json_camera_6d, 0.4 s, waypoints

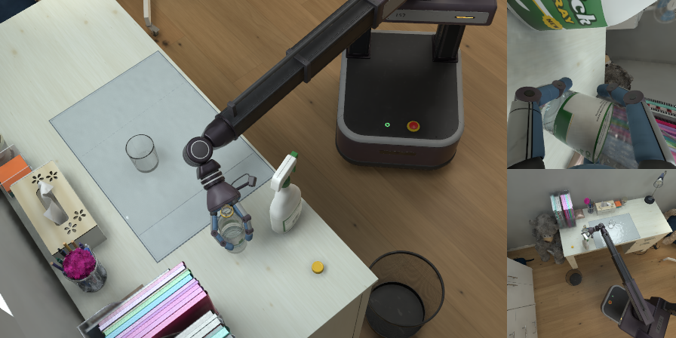R -26 173 1582, 47 88 -1, -30 15 -94, 50, tips 0 -41 147, 16 9 147, -34 19 147. Camera 2296, -8 -49 -87
{"arm": {"position": [-0.026, 0.173, 1.582], "rotation": [0.828, -0.449, -0.336, -0.300, 0.153, -0.942], "gripper": 0.050, "thumb": [0.000, -0.041, 0.147], "index": [0.016, 0.009, 0.147], "middle": [-0.034, 0.019, 0.147]}}

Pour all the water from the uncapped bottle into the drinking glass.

{"arm": {"position": [-0.026, 0.173, 1.582], "rotation": [0.828, -0.448, -0.336, -0.299, 0.153, -0.942], "gripper": 0.017, "thumb": [0.000, -0.025, 0.143], "index": [-0.001, -0.001, 0.137], "middle": [-0.014, 0.008, 0.140]}}
